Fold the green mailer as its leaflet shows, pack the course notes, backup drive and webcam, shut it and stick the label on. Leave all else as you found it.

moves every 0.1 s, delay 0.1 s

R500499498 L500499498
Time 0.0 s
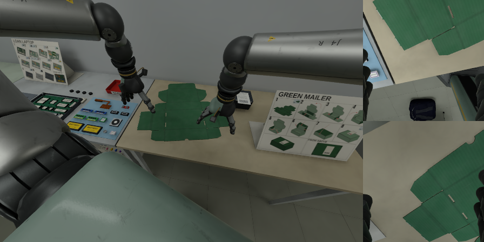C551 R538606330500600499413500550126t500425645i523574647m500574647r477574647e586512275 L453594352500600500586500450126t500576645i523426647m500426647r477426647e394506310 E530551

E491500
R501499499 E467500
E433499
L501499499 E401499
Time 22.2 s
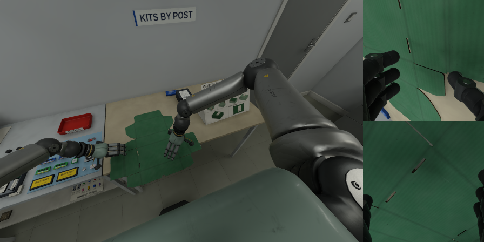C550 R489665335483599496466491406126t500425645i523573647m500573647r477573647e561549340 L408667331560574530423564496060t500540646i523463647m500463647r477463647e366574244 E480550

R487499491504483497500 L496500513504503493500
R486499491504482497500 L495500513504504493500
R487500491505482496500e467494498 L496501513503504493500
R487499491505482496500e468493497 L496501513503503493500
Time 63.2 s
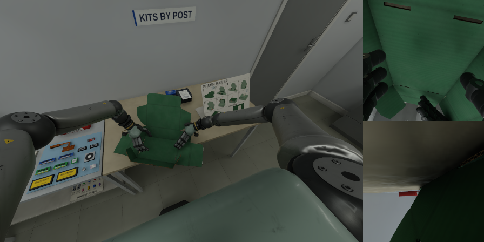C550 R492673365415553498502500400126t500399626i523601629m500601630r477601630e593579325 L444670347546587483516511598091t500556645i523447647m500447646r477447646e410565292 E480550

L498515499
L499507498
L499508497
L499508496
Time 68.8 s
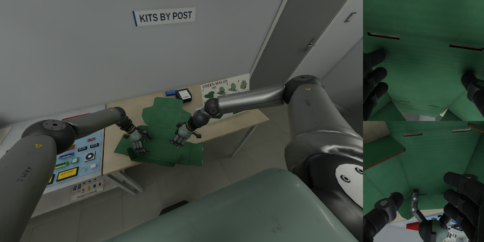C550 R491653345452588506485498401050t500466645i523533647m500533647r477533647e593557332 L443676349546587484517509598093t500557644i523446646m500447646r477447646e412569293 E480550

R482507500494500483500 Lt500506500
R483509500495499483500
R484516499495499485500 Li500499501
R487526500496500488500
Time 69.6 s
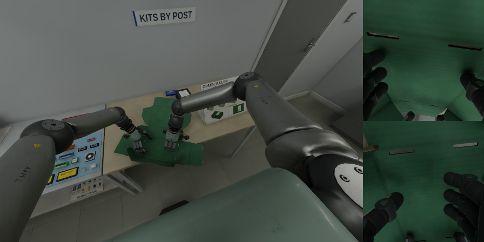C550 R483674345481598496484492402050t500465645i523533647m500533647r477533647e560562340 L443676349546587484517509598092t500556645i523446647m500447646r477447646e412569293 E480550

R500500500
hold
Li500499500
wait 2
Lt500505499
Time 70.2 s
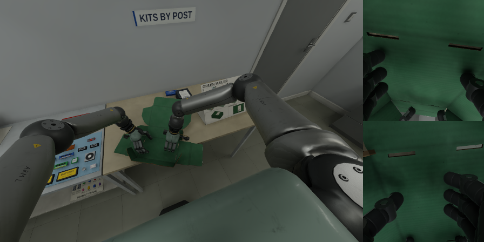C550 R483674345480598496484493402050t500465645i523533647m500533647r477533647e560563340 L443676349546587484517509598092t500556645i523446647m500447646r477447646e412569293 E480550

R500500500
hold
hold
hold
R499506500 Lt500505500
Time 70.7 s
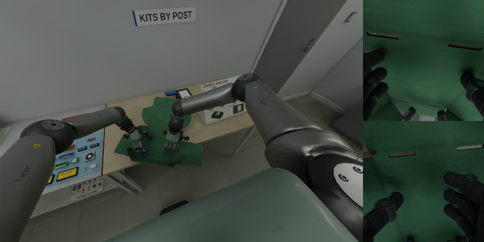C550 R483674345480598496484493402050t500465645i523533647m500533647r477533647e560563340 L443676349546587484517509598092t500556645i523446647m500447646r477447646e412569293 E480550

R499512501
R500512501
R500508500
R499505500 L499506496
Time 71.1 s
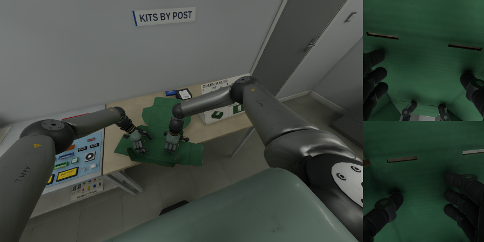C550 R483678345480598496484493402050t500466645i523533647m500533647r477533647e559565339 L443676349546587484517509598092t500556645i523446647m500447646r477447646e412569293 E480550

R499506500 L499504495498499500500
R498506501500495499500t500499500 L498504491499495500500i500499500
R497506501500491500500 L497504487499490500500t500503500
R497505502500489500500 L497504484498489500500
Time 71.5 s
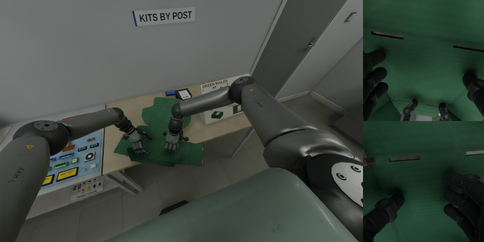C550 R483678346481598495490493401048t500467644i523536646m500533647r477533647e558565339 L443676346547587487510509599096t500561645i523448646m500447646r477447646e406568291 E480550

R497505503500488500500t500497501i500496500 L498503483499488500500t500498500
R497505503500488500500i500494500 L498503483499488500500t500495501e473499483
R497505503500488500500t500496501i500493500 L499503483499488500500t500494501i500497500
R497505503500488501500i500492500 L499502483499488500500t500493501
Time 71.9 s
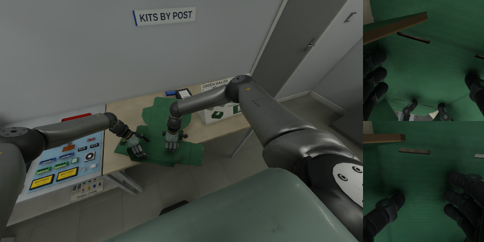C550 R481678347483598491509492401047t500468644i523537647m500533647r477533647e554564340 L442676340549587496491510599097t500561644i523448647m500447646r477447646e394567284 E480550

R497505502500488501500t500495501i500492500 L500502483499488500500t500493501
R496505503500488500500t500494502i500491500 L501502484499488500500t500493501i500495500
R496505503501487500500t500493501i500490499 L501502484499488500500t500493501
R495505503501488501500 L502502484499488499500i500494500
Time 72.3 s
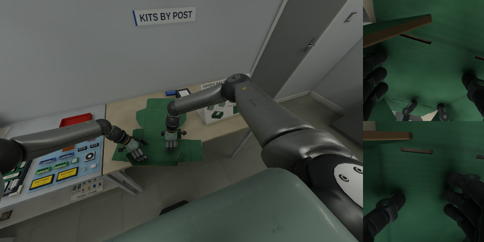C550 R480678348484598489524493403047t500468644i523535647m500533647r477533647e550562340 L442676336549587503477509597093t500557645i523449647m500447646r477447646e385568276 E480550

R495505502500489501500t500492501i500491499 L502502485499488499500t500494500
R497505501500493500500 L502502489i500493499
R499505501500497500500t500492502 L501502494499497500500t500496500
R501505501t500492502 L501502496i500492499
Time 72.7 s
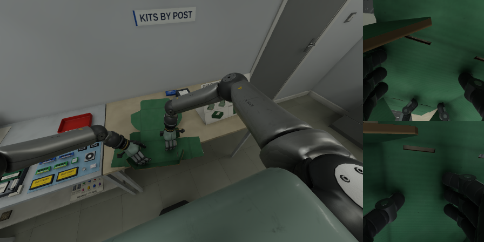C550 R478678348486598487534493406048t500467644i523530646m500533647r477533647e547562340 L443676332549587509466510594089t500553645i523448647m500447646r477447646e381569271 E480550

Rt500491502i500497500 Lt500499500
R501505500500499500500i500498500
R500505501500496500500t500490502 L502503493499497500500t500500501i500492499
R499505501499493500500i500499501 L503504489499494500500
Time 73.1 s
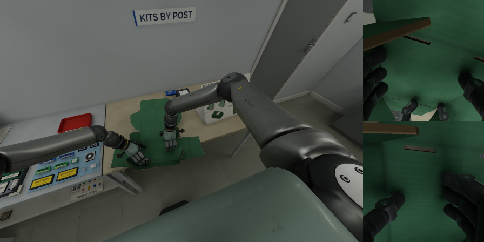C550 R478678348486598487536493407049t500467645i523529646m500533647r477533647e547562340 L443676332548587509465510593089t500553645i523448647m500447646r477447646e380569270 E480550

R498505501499492500500i500500501 L504505487499492500500t500501500i500491499
R497505501499492500500t500490502i500501501 L504505487499491500500t500501500
R497506501500492500500t500490501i500502500 L504504487499491500500i500490499
R497506501500492500500i500502500 L504504487499492499500t500502500i500489499
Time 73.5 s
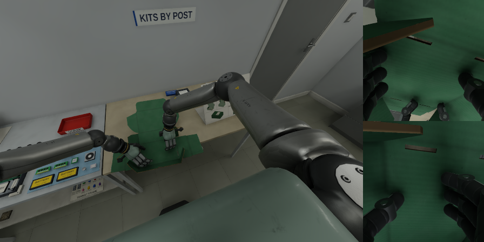C550 R477678349487598486547494412049t500466645i523530647m500533647r477533647e544561340 L444676329547587515454509588089t500554645i523448646m500447646r477447646e377571266 E480550

R497506501499492500500i500502500 L505504488499492499500
R497505500499492500500t500489501 L504504488499492500500t500502500i500488499
Ri500502501 L503504491499494500500t500503500i500487499
L502504494
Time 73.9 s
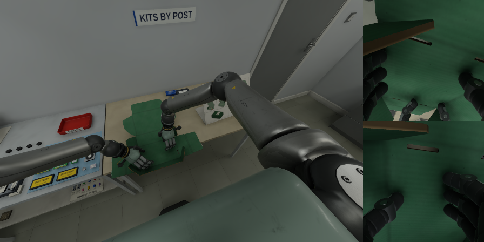C550 R476678349488598485555494417050t500465645i523532646m500533647r477533647e541561339 L445676326545587520446510583090t500554645i523448646m500447646r477447646e375572262 E480550

Ri500502501 Li500487499
Lt500503500i500486499
L502503497
L500497502t500504499i500485498
L498491507499501500500i500485498
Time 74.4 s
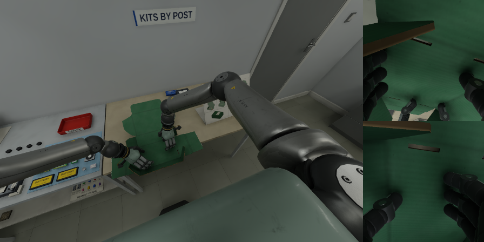C550 R476678349488598485555494417051t500464645i523533646m500533647r477533647e541560339 L445676326545587519445510583092t500556645i523445647m500447646r477447646e375572262 E480550

Rt500492501i500502501 L497490511500507500500t500501500i500487498
L497495513500512500500t500499500i500501500
Rt500493501 L497500513500515500500t500498500i500509501
Rt500494501 L497501513500515500500i500511501
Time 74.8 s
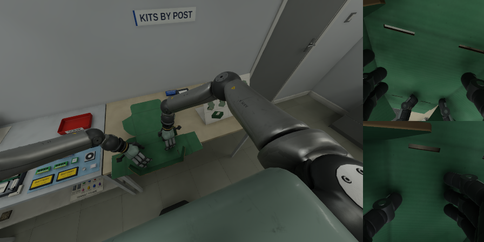C550 R476678349489598485555494417052t500464645i523533647m500533647r477533647e541560339 L443674331548587512459510591092t500556645i523438646m500446646r477447646e378569268 E480550

L499504507500509500500i500508501
R501502499t500495501 L500507502500503500500
R501486497e503488500 L500509499
R501468492501502501500t500496501e510476504 L500508499
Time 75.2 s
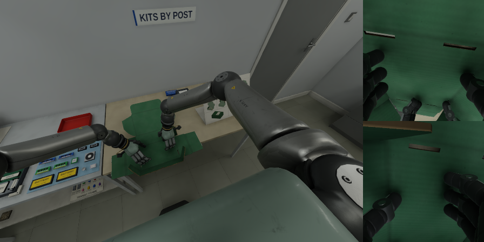C550 R476676348489598484555493417055t500461646i523534647m500533647r477533647e542558339 L443676333549587508467510594090t500555645i523445647m500446646r477447646e382570271 E480550

R500463481505505503500t500503500i500498500m500499500r500498500 L501507497
R501471469509508505500t500509498i500496498m500497499r500496499 L501507497
R500478464511509506500t500514497i500493498m500494499r500494499 Lt500502500i500501500
R499481464511510506500t500501500i500501500m500501500r500501500 Lt500503501
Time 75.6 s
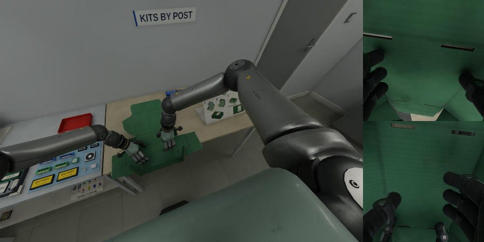C550 R476663338481598498546507412046t500467645i523530646m500530646r477530646e552551341 L442676334549587508467509594090t500554644i523445646m500446646r477447646e381570271 E480550

R499482464511510507500t500499500 Li500501500
R499483463511510507500i500503501
R498485462511510506500 Lt500504500i500502501
R498489460510509505500e468499498 Lt500504500
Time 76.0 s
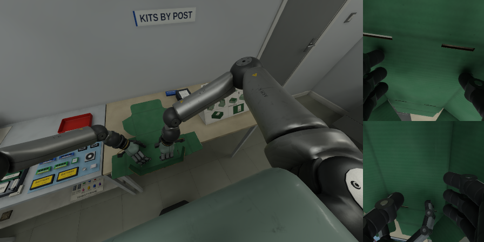C550 R475655322473595518531526408049t500466645i523533647m500533647r477532647e551550341 L442676334548587509467509594090t500554645i523445646m500446646r477447646e381570271 E480550

R496502459507506504500e459506497
R495518464503503502500 Lt500505500
R496533476
R498540490 Lt500505500
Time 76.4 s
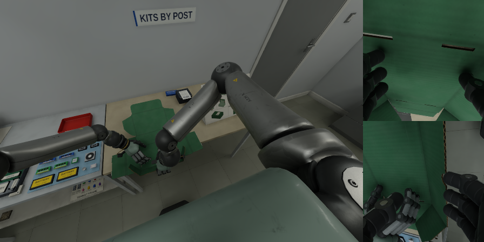C550 R473662308471592526524533409050t500466645i523533647m500533647r477532647e537557339 L443676334549587509467509594090t500554645i523446646m500446646r477447646e382570272 E480550

R501527498500500500500
Lt500506500
R501500500
hold
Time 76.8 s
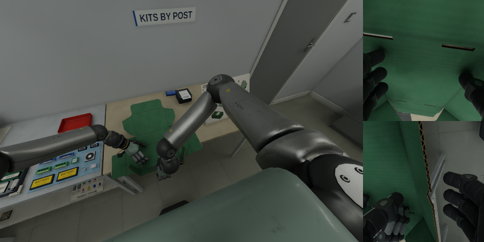C550 R473669307471592526524533409050t500466645i523533647m500533647r477532647e537562338 L443676334548587509467509594090t500555645i523446646m500446646r477447646e381570272 E480550

R500500502
R498501509 Lt500506499
R496502516
R496501518496501503500 Lt500507499
R497499515492501506500
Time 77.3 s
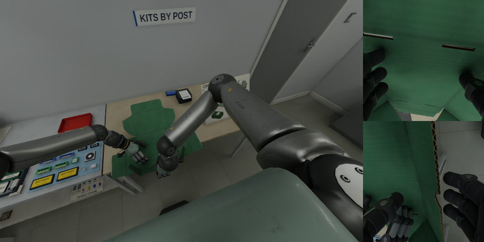C550 R471669312471592525524533409050t500466645i523533647m500533647r477533647e541562339 L443676334549587508467509594090t500555645i523446646m500446646r477447646e382570272 E480550

R499497510
R500498504498500502500e507496501
Li500501501
Lt500507499
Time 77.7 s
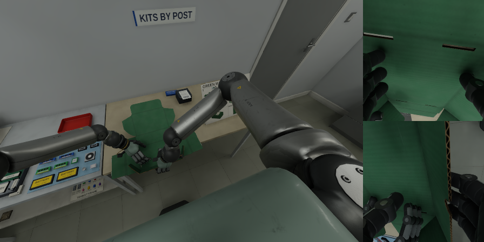C550 R471669315466592519522527406050t500466645i523533647m500533647r477534647e547561340 L442676333548587508467509594091t500555645i523446646m500446646r477447646e381570272 E480550

Rr500498500
Rt500498500i500502500m500502500r500499499
R500500504497501502500t500494500i500506500m500505500r500503499
R499500508494502504500t500491500i500509500m500509500r500508499
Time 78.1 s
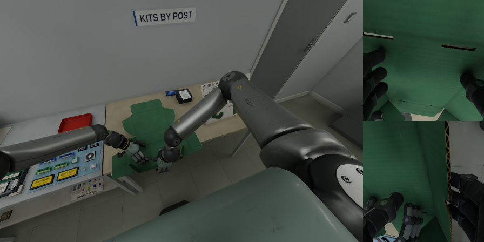C550 R471669315465592518521526406053t500464645i523534647m500534647r477536646e549561340 L443676334549587508467510594092t500556645i523446647m500446646r477447646e382570272 E480550

R499500510492502505500t500489500i500511500m500511500r500512500 Lt500506500
R499500510492502505500t500488500i500512500m500512500r500514500
R499500510492502505500t500488500i500512500m500512500r500515499
R498500510492502504500t500491500m500508500r500511499
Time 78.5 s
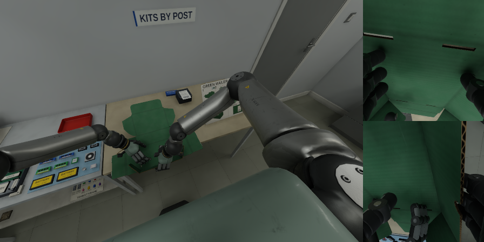C550 R470669319460591510517518403074t500454645i523546647m500546647r477550646e558562340 L442676333549587508467510594092t500556645i523446647m500446646r477447646e381570272 E480550

R499501509492502503500r500507499
R499502508491502502500r500502500
R499503508491502502500r500499501
R500503508491502501500r500496501
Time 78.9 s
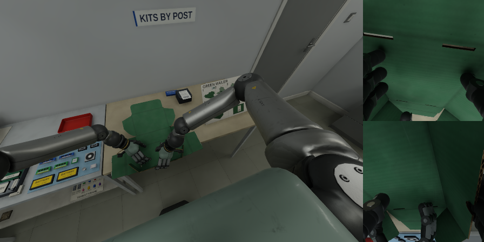C550 R469670323457590499513506401088t500447645i523552647m500552647r477561645e562563340 L442676334549587508467510594092t500556645i523446647m500446646r477447646e381570272 E480550

R500503507491502501500r500494501 Lt500505499i500500501
R499503507491502501500r500492501
R499504507491503501500r500491501
R500504507491503500500r500490501 Lt500505500
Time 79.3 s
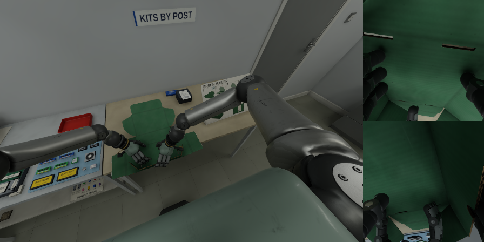C550 R469671325455589488511492401088t500447645i523552647m500553647r477559646e564565339 L442676334549587508467510594092t500556645i523446647m500446646r477447646e382570272 E480550

R501505504490502499500r500489501 Li500501500
R500505502488501497500r500488501 Lt500504500i500501500
R501506501487500495500r500488501 Li500500499
R501507501488500495500r500488501 Li500499500
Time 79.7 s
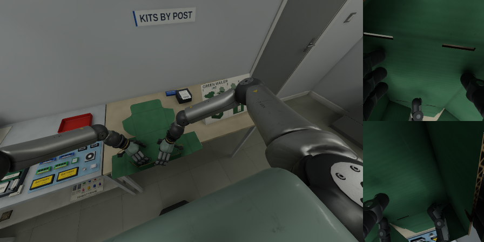C550 R469673326457587475508476403088t500447645i523552647m500552647r477555646e561567339 L442676334549587508467510594092t500557645i523446647m500446646r477447646e381570272 E480550

R501510500492500497500r500489501e486504500 Li500500501
R500511500r500489501e489505500 Li500500501
R501512499
Rt500497501 Lt500503500
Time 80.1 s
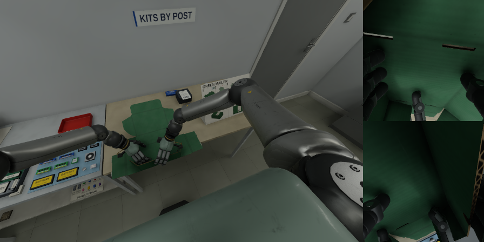C550 R468675327459585468508469405086t500449644i523552647m500552647r477553646e559567340 L442676334548587508467509594092t500557645i523446646m500446646r477447646e381570272 E480550

R501511498497500498500t500496501
Rt500495501
Rr500489501 Lt500502500
Rt500494501 L500505498t500504500i500498500m500498500r500498500
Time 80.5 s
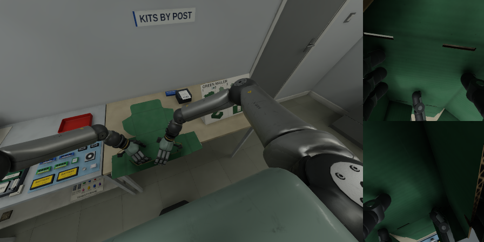C550 R468675327459586469508470405085t500450644i523552647m500552647r477553646e558567340 L442676334548587508467509594093t500557645i523446647m500446646r477447646e381570273 E480550

Rt500493501 L500495498t500508500i500493500m500494500r500494500
Rt500492501 L499483499t500512500i500488500m500491500r500491500
Rr500488501 L498473501t500511500i500488500m500489500r500489500
Rt500490501 L496470499t500509500i500490500m500491500r500490500
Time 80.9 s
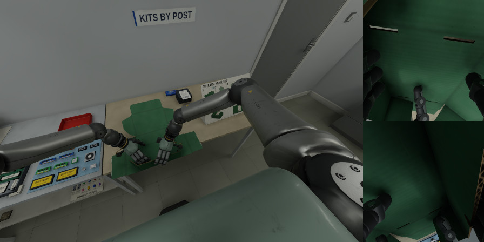C550 R468675326459586469508470405085t500450645i523552647m500552647r477553647e559566339 L442670333548587508467510594111t500567645i523436647m500438647r477438647e379567271 E480550

Rt500490500 L495471499t500508500i500493500m500489500r500489500e493480497
R501511498t500490500r500488501 L493472501t500508499i500491498m500491499r500491499
Rt500489500 L489474501500501499500t500509497i500489497m500488497r500489497
L484478499501502498500t500511495i500488495m500489495r500489495
